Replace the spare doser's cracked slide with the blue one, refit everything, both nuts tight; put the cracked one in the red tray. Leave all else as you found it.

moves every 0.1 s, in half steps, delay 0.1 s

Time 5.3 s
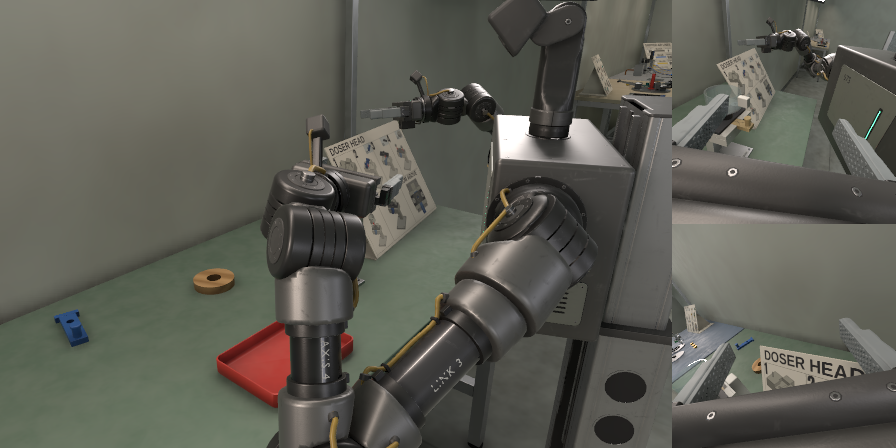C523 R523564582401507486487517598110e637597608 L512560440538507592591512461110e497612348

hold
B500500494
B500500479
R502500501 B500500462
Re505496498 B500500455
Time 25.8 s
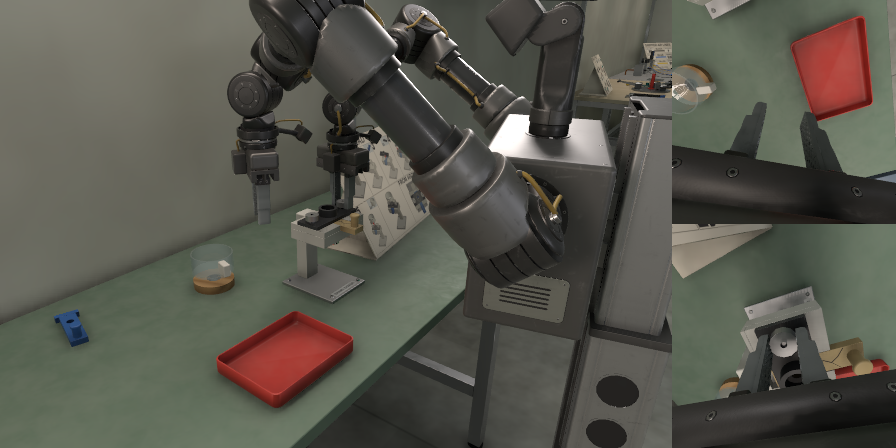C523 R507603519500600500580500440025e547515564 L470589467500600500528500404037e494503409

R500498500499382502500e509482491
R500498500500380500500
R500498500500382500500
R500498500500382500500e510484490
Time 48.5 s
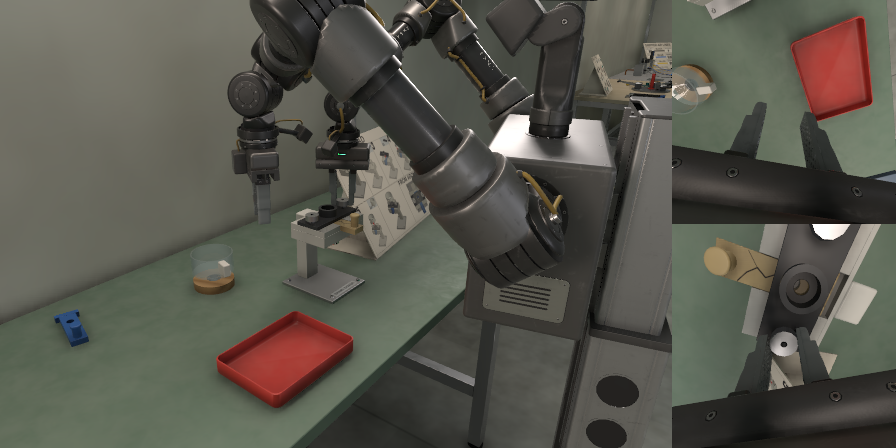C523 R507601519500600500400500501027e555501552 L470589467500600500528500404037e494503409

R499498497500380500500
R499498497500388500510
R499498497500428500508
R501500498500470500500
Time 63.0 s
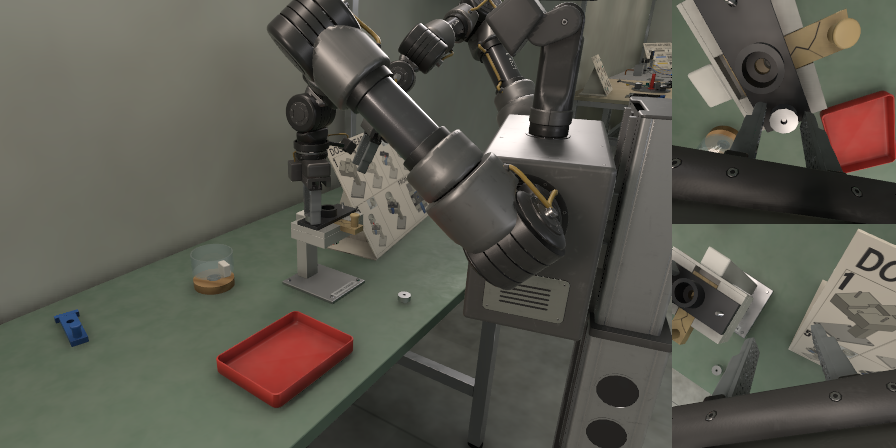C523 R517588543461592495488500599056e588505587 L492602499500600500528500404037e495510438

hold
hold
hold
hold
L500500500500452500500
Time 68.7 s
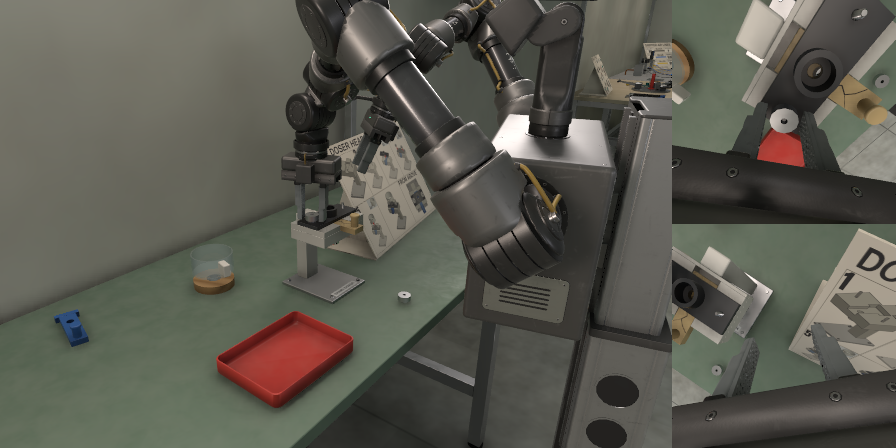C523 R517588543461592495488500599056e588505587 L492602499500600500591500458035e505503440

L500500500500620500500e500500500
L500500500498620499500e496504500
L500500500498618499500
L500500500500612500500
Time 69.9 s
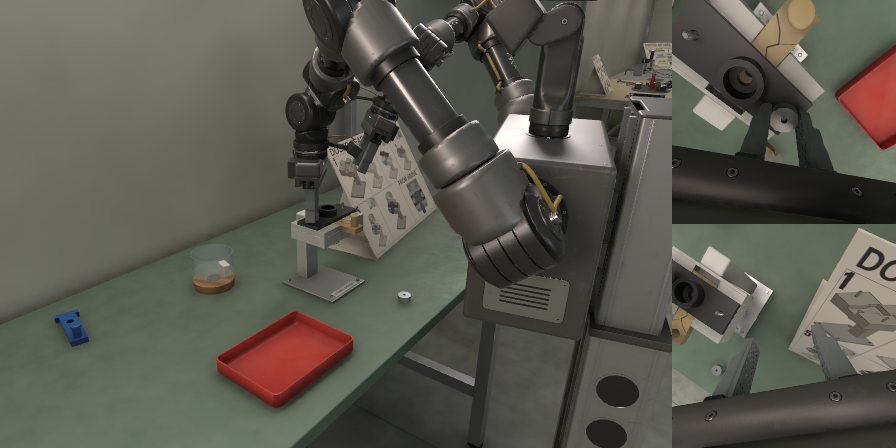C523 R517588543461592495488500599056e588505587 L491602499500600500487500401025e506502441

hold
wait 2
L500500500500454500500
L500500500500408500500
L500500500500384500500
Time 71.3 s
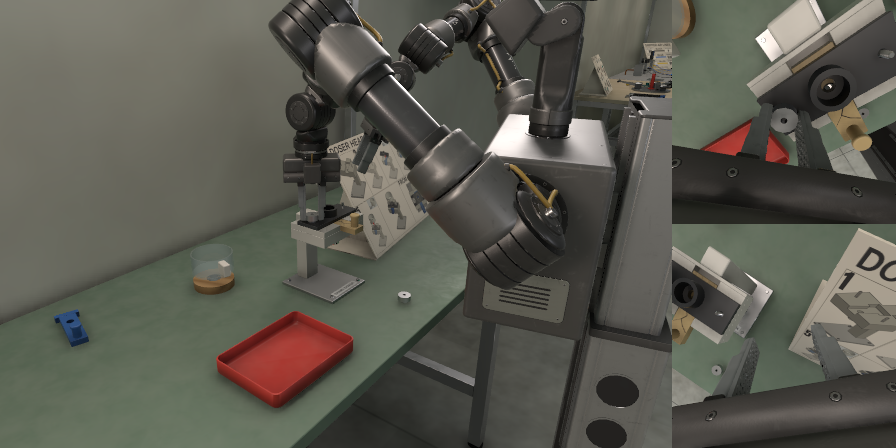C523 R517588543461592495488500599056e588505587 L491602499500600500598500518025e496510438

L500500500502382501500
L500500500502382501500
L500500500500382500500
L500500500500380500500e486516501
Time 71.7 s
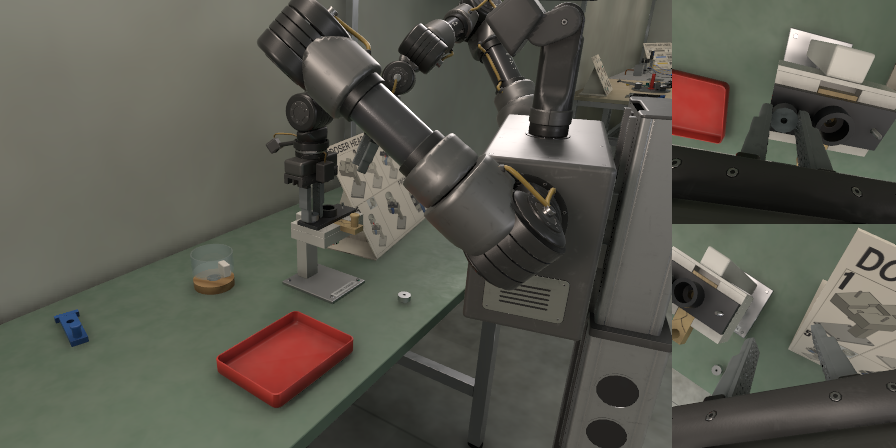C523 R517588543461592495488500599056e588505587 L492602499500600500554500584025e492514438

L500500500500380500500
L500500500500380500500
L500500500500380500500e493510501
L500500500500380500500e500500500
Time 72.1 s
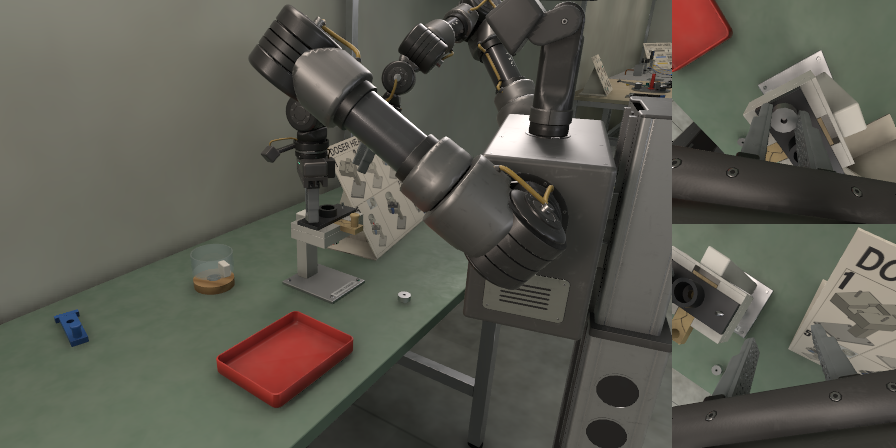C523 R517588543461592495488500599056e588505587 L492602499500600500473500596025e488517438

L500500500500382500500e500500500
L500500500500382500500e502498501
L500500500500382500500
L500500500500380500500e502498501
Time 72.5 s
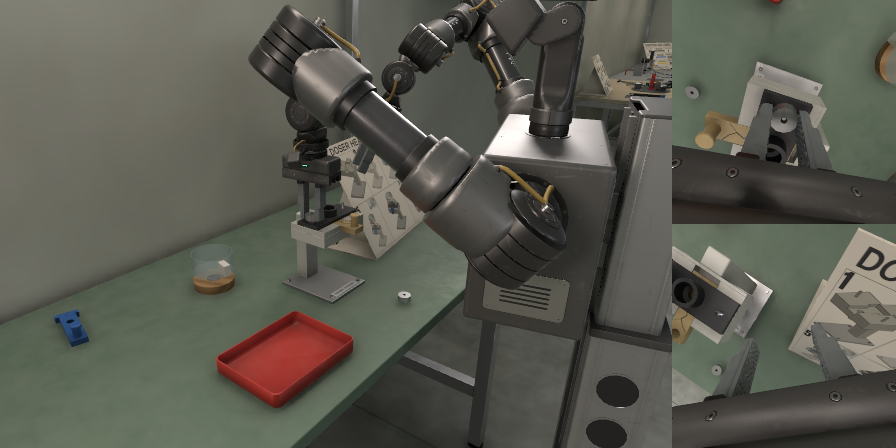C523 R517588543461592495488500599056e588505587 L491602499500600500411500545025e488518438

L500500500499380502500
L500500500499380502500e500500500
L500500500502388501510e503496499
L500500500502426501500
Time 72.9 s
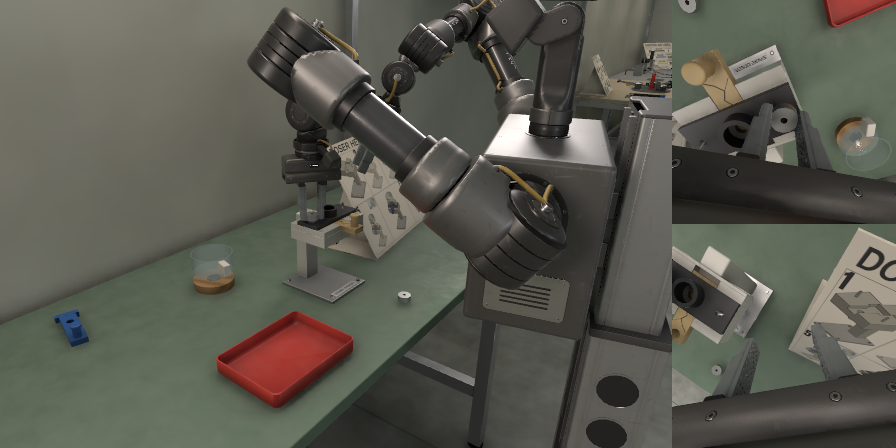C523 R517588543461592495488500599056e588505587 L491602499500600500407500464025e488518438

hold
hold
hold
hold
L500500500500546500500
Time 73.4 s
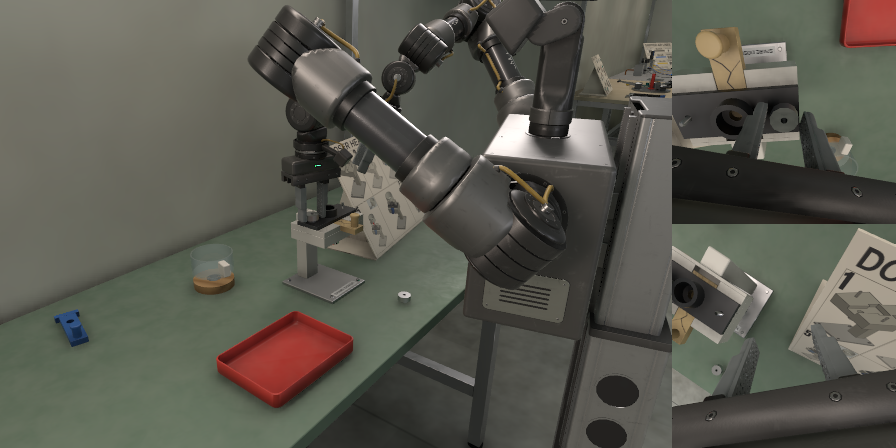C523 R517588543461592495488500599056e588505587 L491602499500600500417500444035e488518438

L500500500500592500500e515482502
L502498501500616500500
L501498498500620500500
L501500498500618500500e520478502
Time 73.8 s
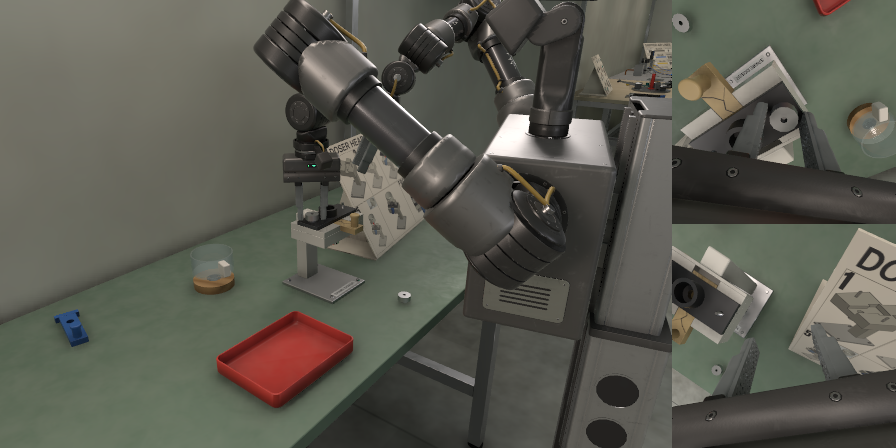C523 R517588543461592495488500599056e588505587 L492602499500600500400500502035e490515438

L500500500499620502500
L500500500499620502500
L500498500500620500500
L500500500500618500500e521480503
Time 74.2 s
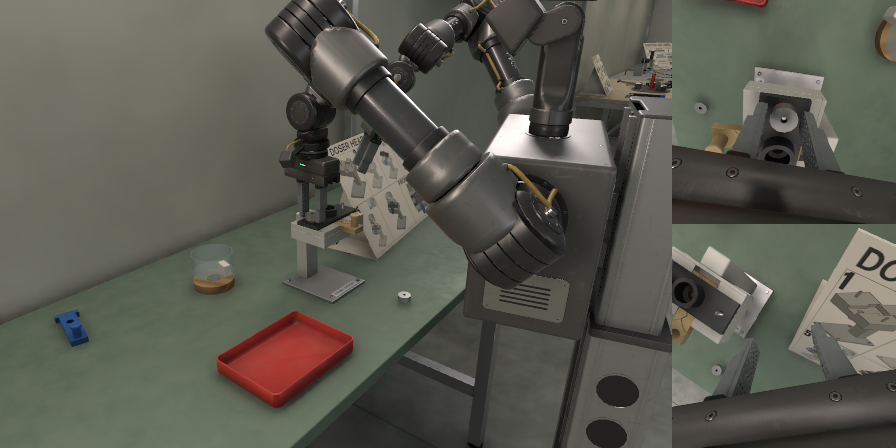C523 R517588543461592495488500599056e588505587 L492602499500600500435500576035e494511438

L500500500500620500500
L501500498500618500500
L500498500500618500500e525480505
L500498500500618500500
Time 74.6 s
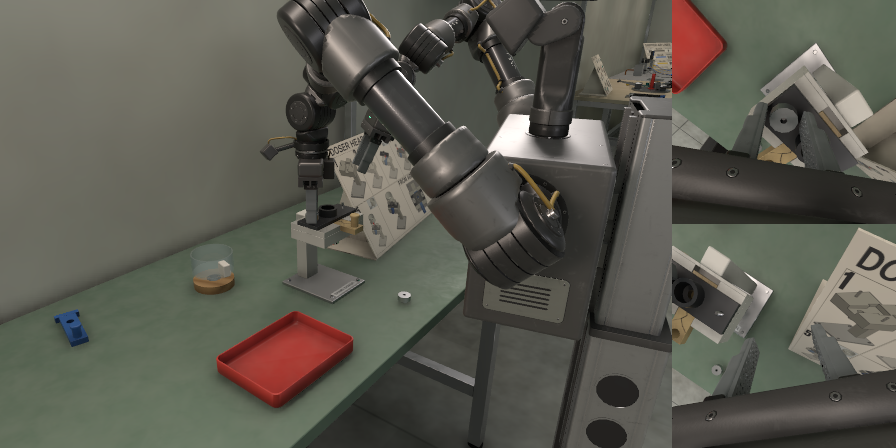C523 R517588543461592495488500599056e588505587 L492602499500600500512500599035e498507439

L500498500500618500500
L501500498500618500500
L500500500500620500500
L500500500500620500500e511492504
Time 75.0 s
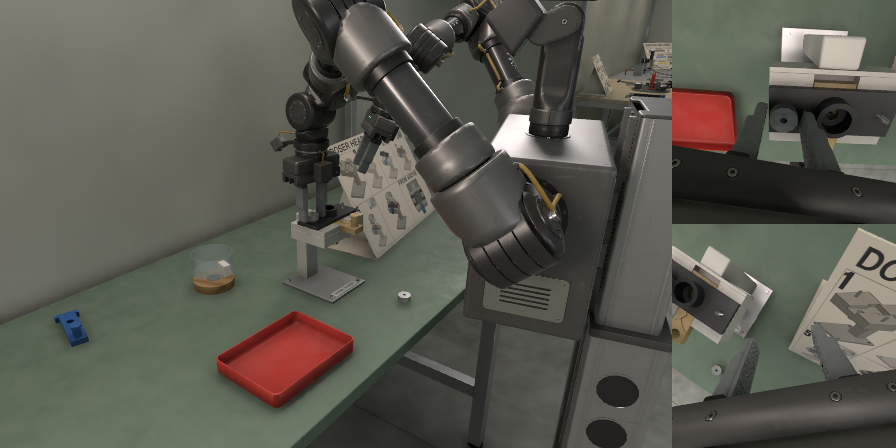C523 R517588543461592495488500599056e588505587 L492602499500600500582500557035e503503440

L500500500500618500500e500500500
L500500500500618500500e496502498
L500500500500618500500e496502500
L500498500500620500500
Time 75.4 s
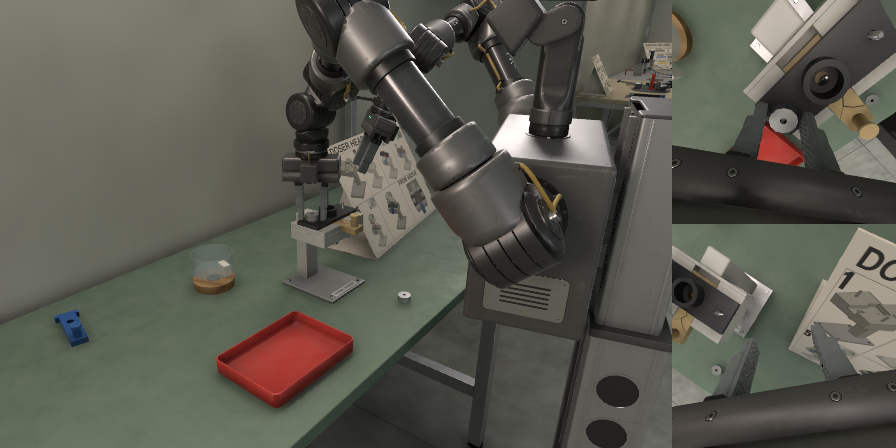C523 R517588543461592495488500599056e588505587 L492602499500600500598500478035e504503440

L500500500500620500500e500500500
L500500500500620500500
L500500500500618500500e498502499
L498498499500618500500
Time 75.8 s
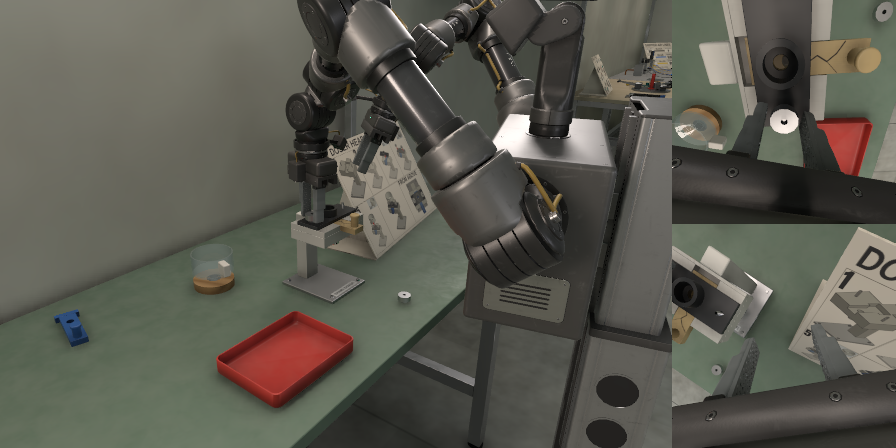C523 R517588543461592495488500599056e588505587 L492602499500600500549500413035e505502440

L500500500498612499500
L500500500500574500500
L503500499500530500500
hold
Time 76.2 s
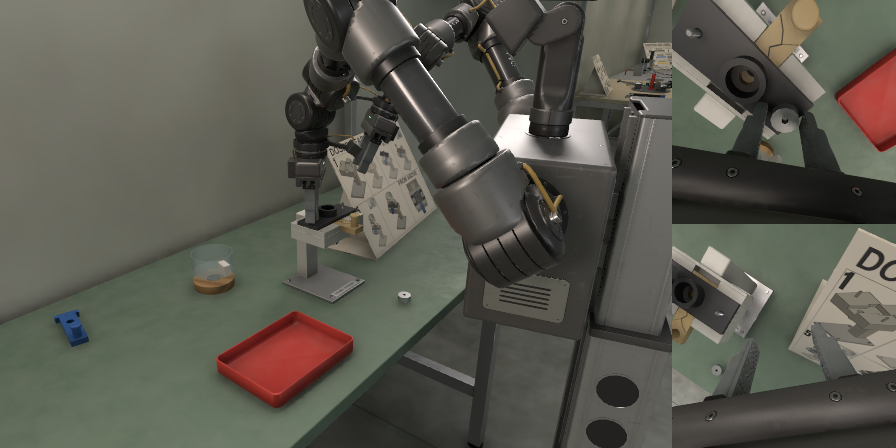C523 R517588543461592495488500599056e588505587 L492602499500600500488500401035e507501441

L498500499500500500481
L500500500
hold
hold
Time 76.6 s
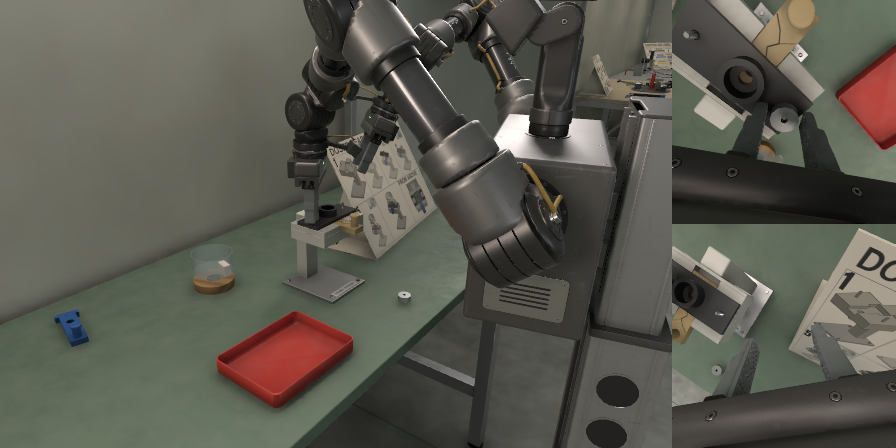C523 R517588543461592495488500599056e588505587 L491602499500600500487500401029e507501441

hold
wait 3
L500498500500454500500
L500498500500406500500
L500498500500382500500
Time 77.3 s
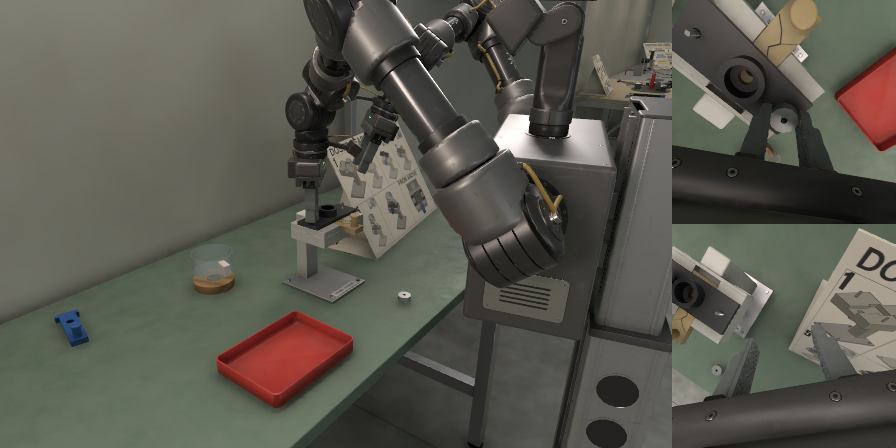C523 R517588543461592495488500599056e588505587 L491602499500600500497500400027e506502441

L500498500500382500500
L502498501500380500500
L502498501500380500500e478516495
L502498501502380501500
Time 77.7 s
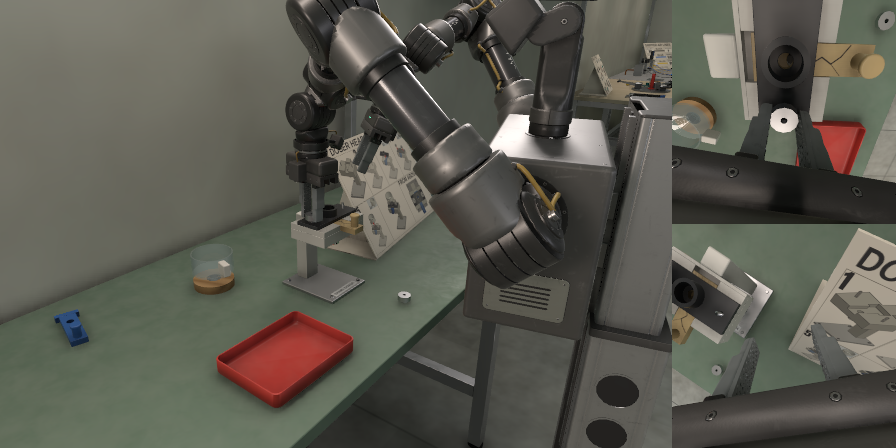C523 R517588543461592495488500599056e588505587 L491602499500600500572500430026e501505439

L502498501502380501500
L500498500502382501500
L500498500500380500500e481518497
L500498500500382500500
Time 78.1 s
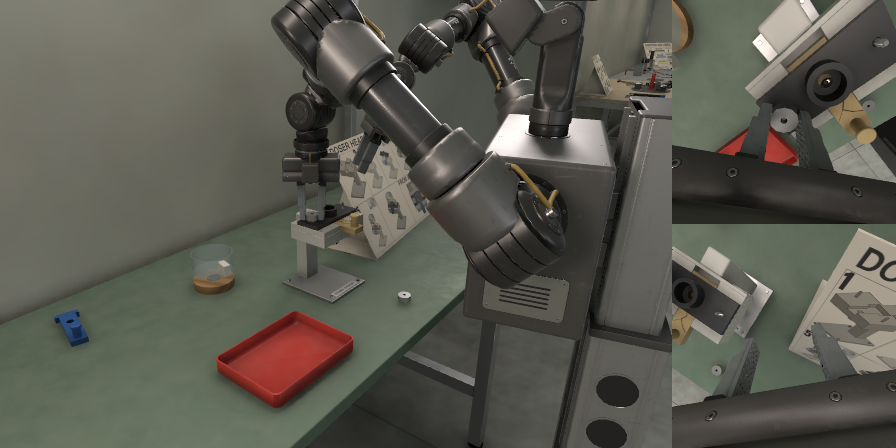C523 R517588543461592495488500599056e588505587 L491602499500600500600500507026e496509438

L500498500500380500500
L500498500502380501500
L500498500502382501500e484516500
L500498500500382500500
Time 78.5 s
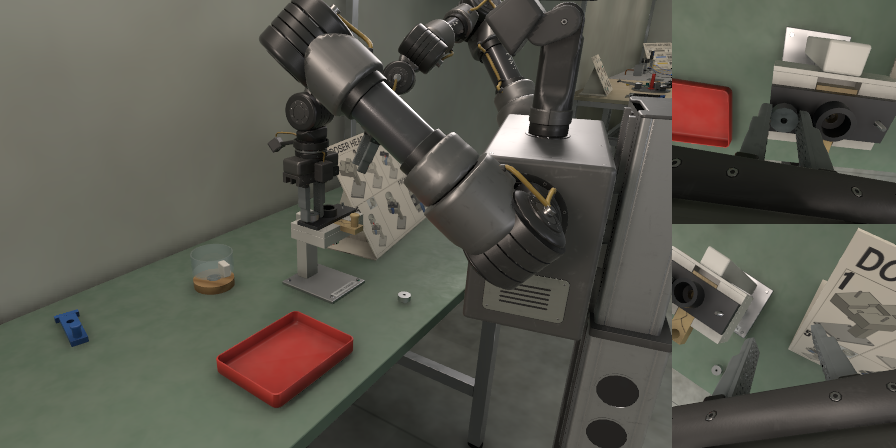C523 R517588543461592495488500599056e588505587 L492602499500600500562500579026e492513438

L500498500500380500500
L500498500500380500500
L500498500500382500500e496508500
L500498500500382500500e503498499
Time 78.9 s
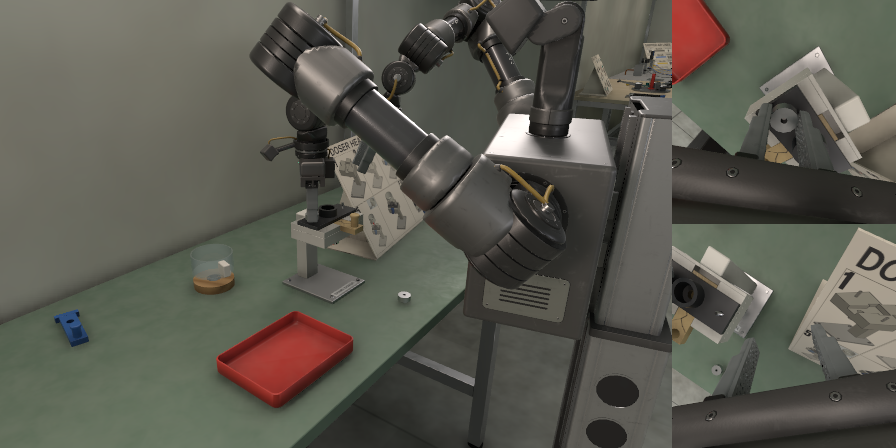C523 R517588543461592495488500599056e588505587 L492601499500600500483500599026e488517438

L500498500502382501500e502498501
L500498500500380500500e502496501
L500498500500380500500
L500498500499382502500e504496500
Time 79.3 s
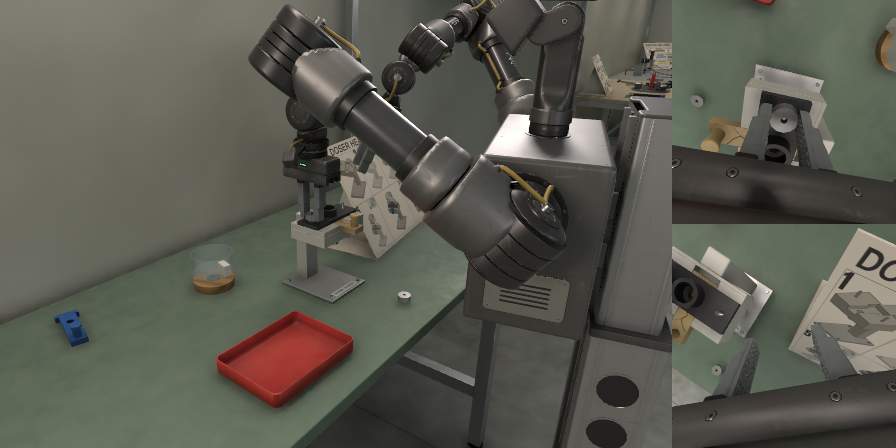C523 R517588543461592495488500599056e588505587 L491601499500600500416500554026e489517438

L500498500500380500500e503498499
L500498500502380501500
L500498500500388500510e500500500
L500498500500426500509
